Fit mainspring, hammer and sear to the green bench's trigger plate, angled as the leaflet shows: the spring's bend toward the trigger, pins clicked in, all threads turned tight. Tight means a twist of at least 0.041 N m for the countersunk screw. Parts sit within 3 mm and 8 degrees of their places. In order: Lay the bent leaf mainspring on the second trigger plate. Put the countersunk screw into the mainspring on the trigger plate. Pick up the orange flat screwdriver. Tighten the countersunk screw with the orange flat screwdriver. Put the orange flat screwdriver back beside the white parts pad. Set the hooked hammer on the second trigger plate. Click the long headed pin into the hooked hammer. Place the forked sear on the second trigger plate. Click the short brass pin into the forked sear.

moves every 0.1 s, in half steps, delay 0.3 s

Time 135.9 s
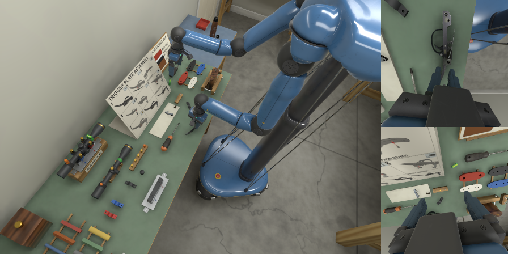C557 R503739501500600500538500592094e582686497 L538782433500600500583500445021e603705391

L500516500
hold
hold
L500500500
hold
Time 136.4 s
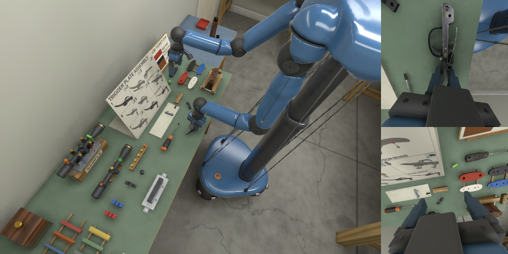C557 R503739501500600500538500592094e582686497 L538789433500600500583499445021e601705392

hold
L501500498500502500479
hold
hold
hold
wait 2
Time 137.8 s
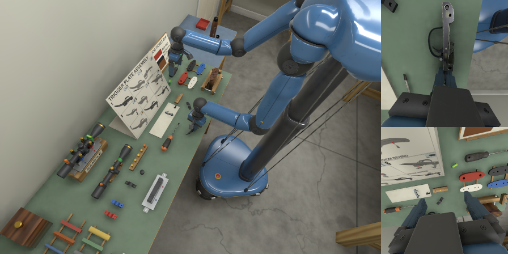C557 R503739501500600500538500592094e582686497 L538788433500600499583499444007e602705391

R503502500500500500460 L478438506502488534500
R504512498500496503460 L468450506504484548500
R509528494500488503460 L462460506503482558500
R516554489501480506460 L462466506505482562500
R523578487501472508460 L461468508507482563500
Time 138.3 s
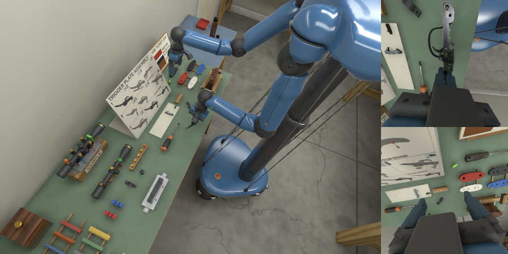C557 R503739501500600500538500592094e582686497 L535772434486599500585512448007e607704387

R527592485501466511460 L462468506505480562500
R525598484501464511472 L464468508504480564500
R525594484501464511500 L465468506504482564500
R524584485501468508500 L467466507504482564500
R519562489501478506500 L468464506505480562500
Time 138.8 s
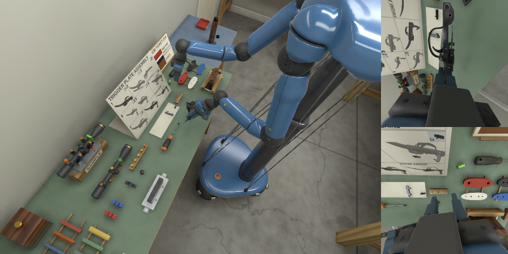C557 R507756498494600500517501598028e591692496 L524762435434575496572561465007e611702376

R510538493501486506500 L469462504505480562500
R504516498 L471462505504480564500
L475462506504482561500
L482468504505486549500
R500498500500500500500 L489476501503490535500
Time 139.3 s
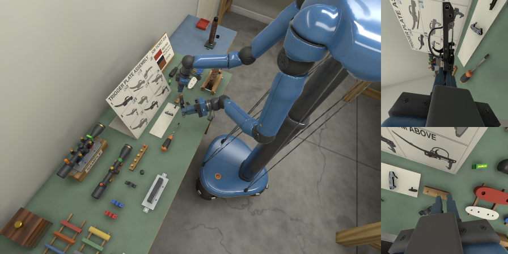C557 R513776495487599499492500600014e597696495 L515753437405526483529593479007e603704382

L494486501501494518500
hold
L501498498502500501500
hold
hold
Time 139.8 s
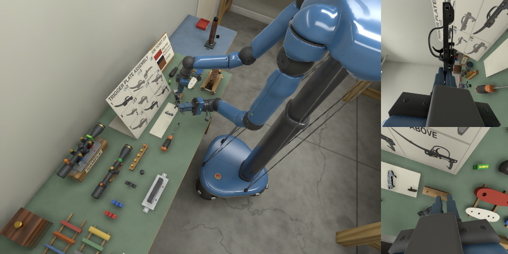C557 R513776495486599499491500600014e598696495 L511746438405487472492598483007e595705397

hold
R500514500
R500526500
R500530500
R500530500
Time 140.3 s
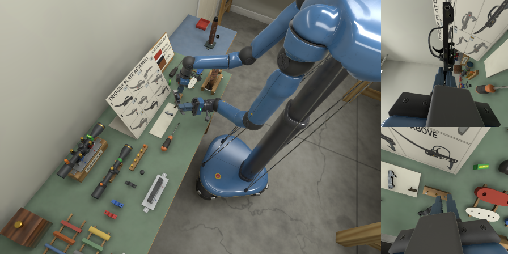C557 R513777495486599499491500600014e598696495 L511746438405487472492598483007e595705397

R500526500
R500518500
hold
hold
hold
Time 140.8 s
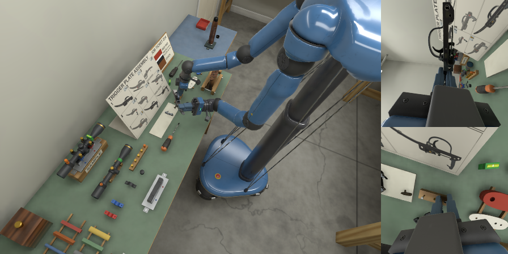C557 R512785495486599499491500600014e594694495 L511746438405487472492598483007e595705397

hold
hold
R500500500
R500500500500500500486
hold
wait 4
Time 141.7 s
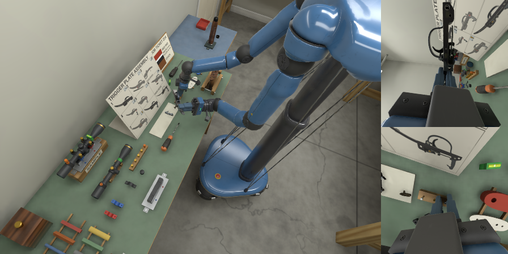C557 R513785495486599499491500600014e593693495 L511746438405487472492598483007e595705397

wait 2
R500488500
R500474500
R500458500
R500440500
R503424500
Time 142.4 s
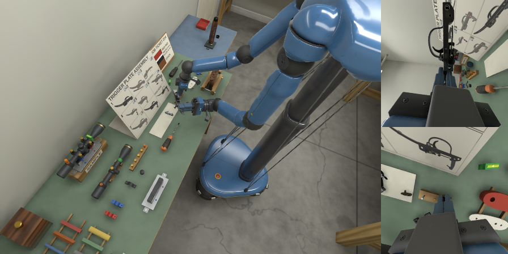C557 R512784495486599499491500600005e594694495 L511746438405487472492598483007e595705397

R503412500
R500408500
R498406499
R500406497500498500500
R502408491500492500500
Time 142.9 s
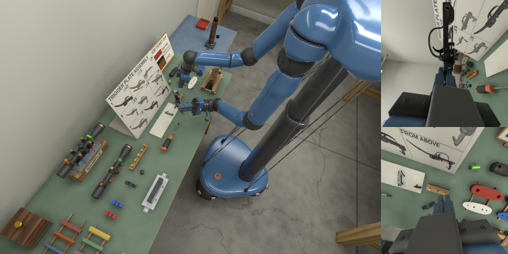C557 R513764495486599499491500600005e600697495 L511746438405487472492598483007e595705397

R501416468499474502500
R502428441498452506500
R504452410496426509500
R505474388494408511500
R507484379496402512500
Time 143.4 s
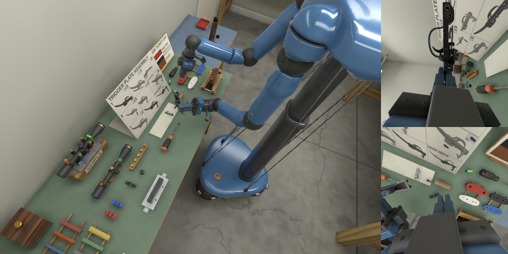C557 R513739490484599496477500597005e600697494 L511746438405487472492598483007e595705397

R508488378496400512500
R508488378495398514500
R510488382495400514500
R511494390494410511500
R510500404496422509500
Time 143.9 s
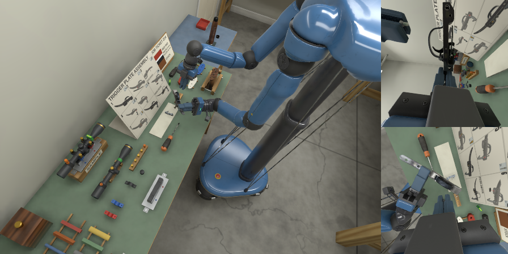C557 R514733458486597478410496543005e599696487 L511746438405487472492598483007e595705397

R505516434497446508500
R499532462496472505500
R499536482499490502500
R498530493
R498518499
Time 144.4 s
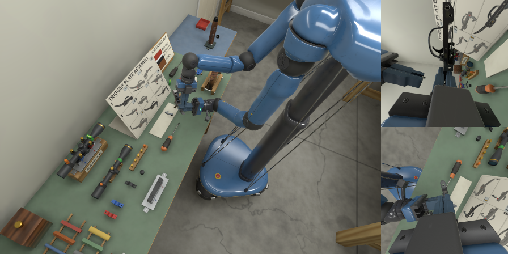C557 R516735433497595468404488474005e593692479 L511746438405487472492598483007e595705397

hold
hold
hold
hold
hold
hold
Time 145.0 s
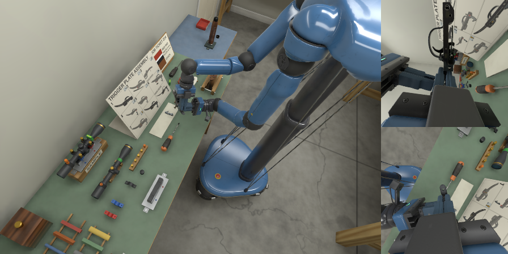C557 R516740432497595468405487472005e592691478 L511746438405487472492598483007e595705397

hold
hold
R503498500
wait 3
R501506498500498500507
R500510497
R498510499
R500508500
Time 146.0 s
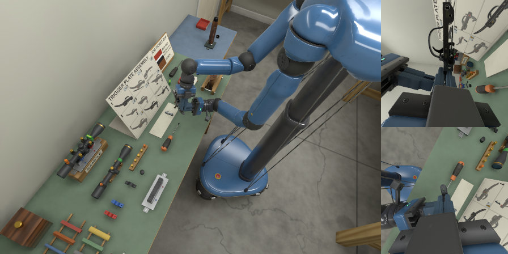C557 R516740432497595468405487472005e593691478 L511746438405487472492598483007e595705397

R500506500
R501504498
R501502498
hold
hold
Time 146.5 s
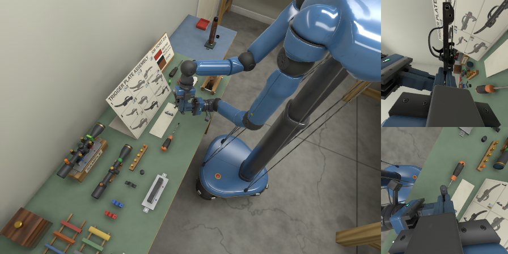C557 R516743431497595468405487472006e592691478 L511746438405487472492598483007e595705397

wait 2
R500498500
R500496500
hold
R498498499
R498500499
hold
R501502498
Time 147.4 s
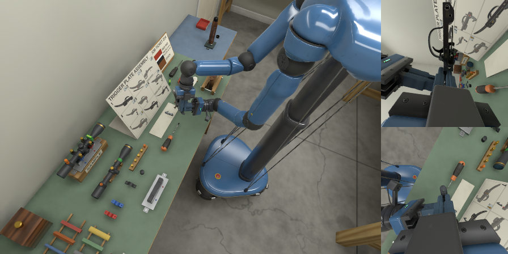C557 R516742431497595468405488471006e592691478 L511746438405487472492598483007e595705397

hold
hold
hold
hold
R500502500
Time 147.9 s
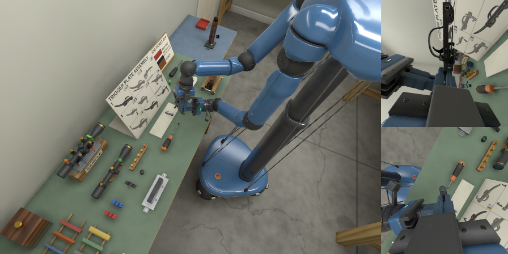C557 R515743431497595468405487472006e592691478 L511746438405487472492598483007e595705397

hold
hold
hold
R500500500500500500510
R500500500500500500507
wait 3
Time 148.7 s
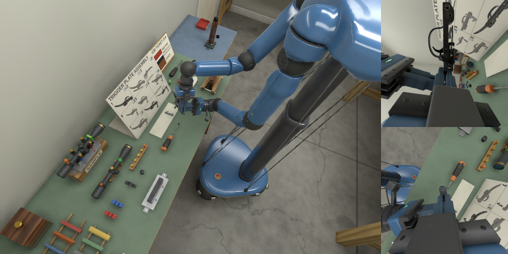C557 R515743431497595468405488471006e592691477 L511746438405487472492598483007e595705397

hold
hold
hold
R503490502
R502480504
R502478504
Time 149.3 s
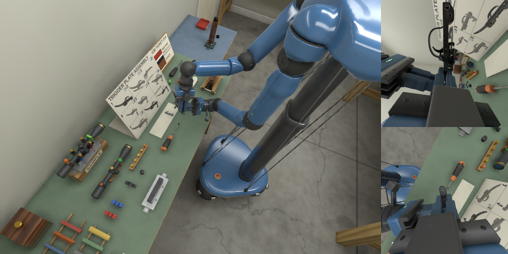C557 R515743431497595468405488472013e592691477 L511746438405487472492598483007e595705397

R502480504
R503488502
hold
hold
R500500500
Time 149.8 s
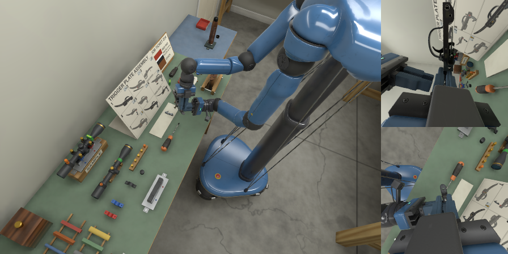C557 R516739432497595468405487471013e592691478 L511746438405487472492598483007e595705397

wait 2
B499501500
B499505500
B500510500
B500515500
L498500496 B500520500
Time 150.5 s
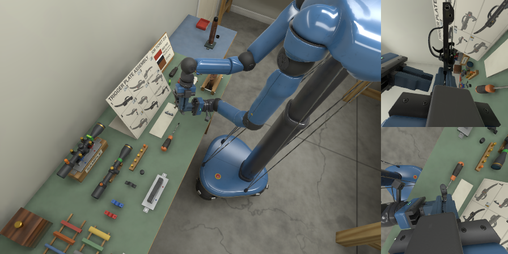C557 R516739432497595468405488472013e592691478 L511746437405487472492598483007e595705397

B500525500
B500529500
B500533500
B500537501
B500541501
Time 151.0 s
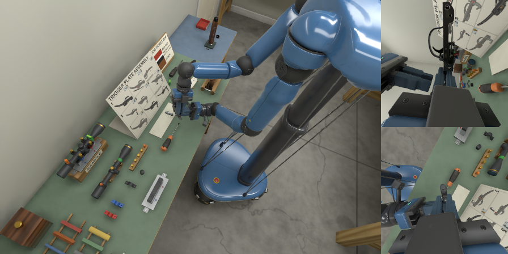C557 R512738422497595468405487472013e589691469 L507746428405487472492598483007e592705389

B500544500
B500547500
B500550500
B500552500
B500554500
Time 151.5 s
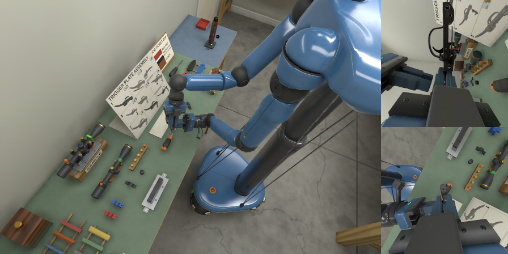C557 R503738401497595468405487471013e581691449 L498746407405487472492598483007e583705369

B499556501
B499557501
B500558500
B500558500
B500558501
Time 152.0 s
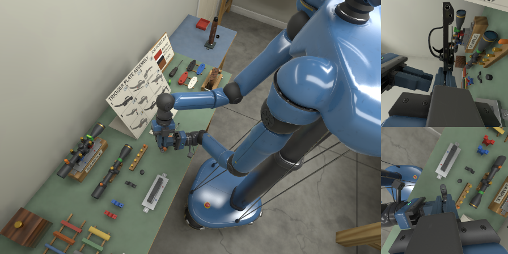C557 R492739373497595468405488471013e569691422 L487746379405487471492598483007e572705341

B500557501
B500555500
B499554500
B499552500
B500550500
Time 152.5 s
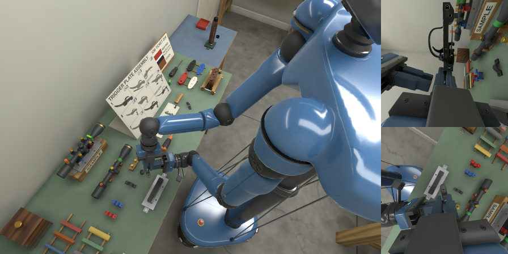C557 R479739342497595468405488471013e557691392 L474746348405487471492598483007e560705311

B500548500
B500545501
B500541501
B500537500
B500533500
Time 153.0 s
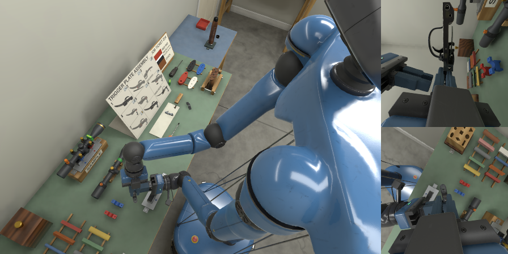C557 R469739316497595468405488471013e546691365 L464746322405487471492598483007e549705285

B500528500
B500524500
B500520500
B500515500
B500510500
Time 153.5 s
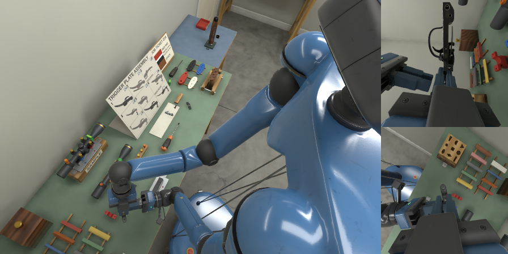C557 R462739298497595468405488471013e538691346 L457746304405487471492598483007e542705266

hold
hold
hold
hold
hold
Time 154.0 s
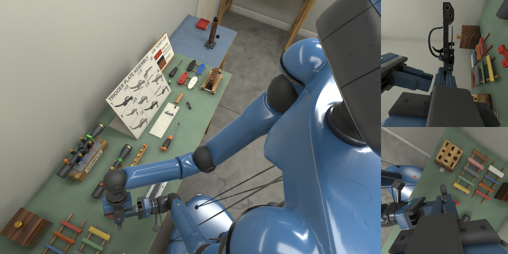C557 R459739293498595468405488471013e536691339 L454746298405487471492598483007e539705259

hold
R500498497 L497500498
R501484506 L485500496499502502500
R503466515500500500533 L471498495494506501500
R507456533503504500500 L443500492490512500500
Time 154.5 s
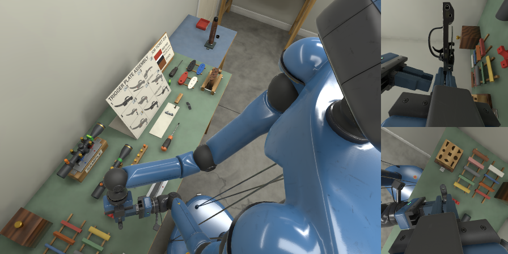C557 R460738293497595468405488471013e536691340 L454746299405487471492598483007e539705259

R513460555510508497500 L420500489488518499500
R522496580518512496500 L413502486487520500500
R532536597526518495500 L415502486487518500500
R537552606529522495500 L436502489490514500500
R539554610531522496500 L459500494494508501500
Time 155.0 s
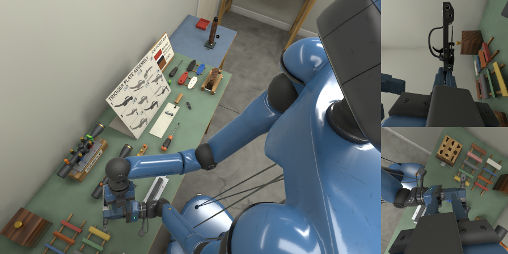C557 R462730303497596473404489474041e537692342 L439746297403485483490597476007e538705260

R542554610532520494500 L481498498497504500500
R540554609530520493500 L496498499500502500500
R540554609529522495500
R540552609531522496500
R540552609532522494500
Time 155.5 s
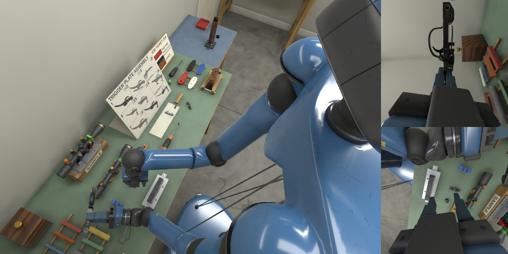C557 R472744332499600501400499493046e548699349 L426747295402484493487595470007e533705262

R539552608532522494500 L500498500
R539550608532520494500
R540550609531520496500
R540550609531522496500
R540548606531522496500
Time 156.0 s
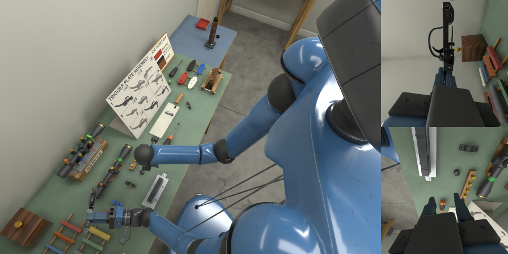C557 R483759363508596528401504515046e558702354 L427747295402484493487595470007e533705262

R539546603529520495500
R537544594526518495500
R528532569521514496500
R517520543514508498500
R507508520
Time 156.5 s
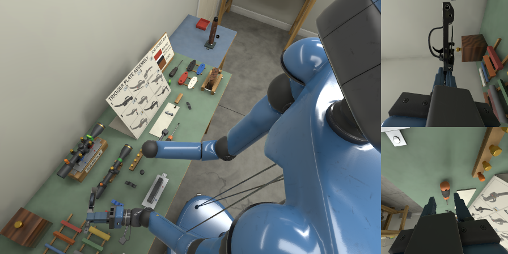C557 R495772392521584551406502535046e560702357 L427747295402484493487595470007e533705262

R501502506503500500500
R500500500
hold
hold
hold
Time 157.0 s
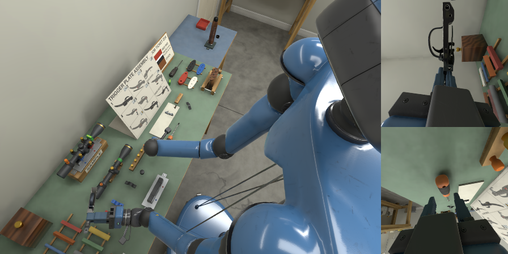C557 R498776400525579557408500540046e558702359 L427747295402484493487595470007e533705262

hold
L500496503
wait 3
R499510502
R497522500
R497532500
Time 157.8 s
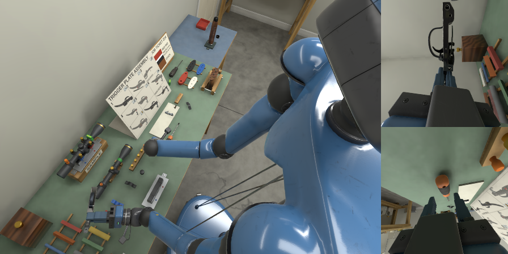C557 R498776400525579557408500540046e558702359 L427747295402484493487595470007e533705262

R496538499
R498532499
R498520499
R500516500
R500512500
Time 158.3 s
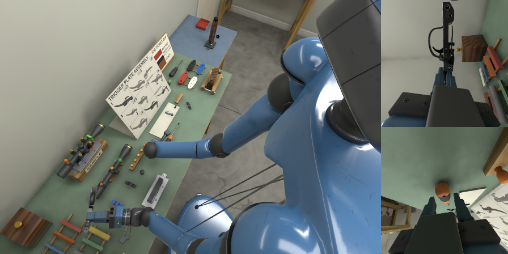C557 R497783400525578557408500540046e553701359 L427747295402484493487595470007e533705262

hold
hold
hold
R502500501500500500496
hold
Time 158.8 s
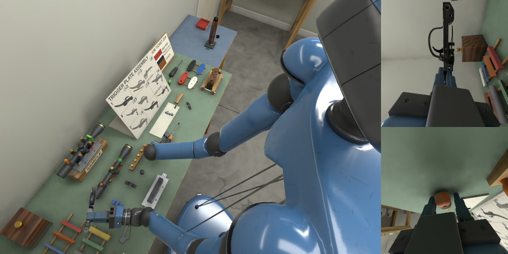C557 R497787400525579557408500540046e550699360 L427747295402484493487595470007e533705262

R501500498
hold
R500500500500500500496
hold
R500498500500500500496
hold
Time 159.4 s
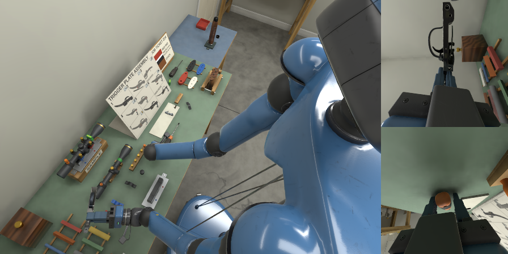C557 R497787400525578557408500540038e550699360 L427747295402484493487595470007e533705262

R500500500500500500496
hold
R502500501499500502496
hold
hold
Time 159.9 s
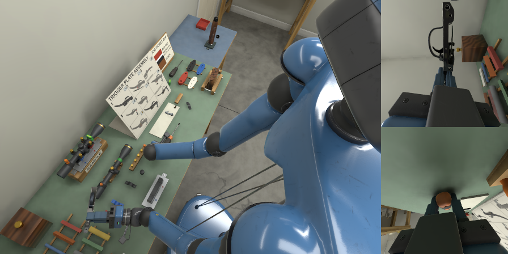C557 R497787400525578557408500540033e550699360 L427747295402484493487595470007e533705262

hold
hold
R500484500
R498466499
R492442497499500502500
R482426494495500506500
